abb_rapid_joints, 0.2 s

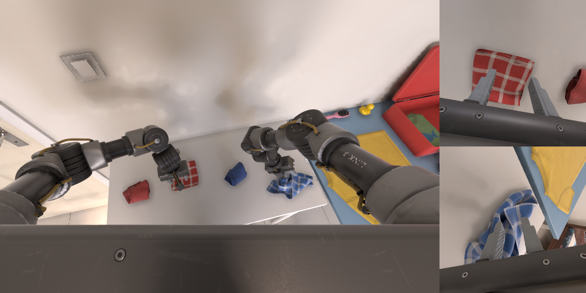R joints 59 -1 -136 48 -79 -11 -14, 439 -311 822, -10 -68 -73, -13 -72 68, 29. L joints 44 25 -79 88 -75 -40 -22, 405 176 842, 0 0 -100, -26 96 0, 54. Torso joints 942. Base. Head 0 60. Camera 117 1 1621, 50 0 -87, 0 -100 0
T_ROB_R: MoveAbsJ [59.4,-0.9,-135.7,47.6,-78.7,-11.2,-14.1], vmax, fine, tool0;
T_ROB_R: g_MoveTo 28.9;
T_ROB_L: MoveAbsJ [44.0,25.3,-79.3,87.8,-74.8,-40.1,-22.0], vmax, fine, tool0;
T_ROB_L: g_MoveTo 53.8;
Set_torso [941.6];
Set_base [0.0,0.0,0.0];
Set_head [0.0,59.9];

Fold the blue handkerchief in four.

T_ROB_R: MoveAbsJ [57.3,-2.3,-137.9,42.7,-78.1,-10.3,-17.6], vmax, fine, tool0;
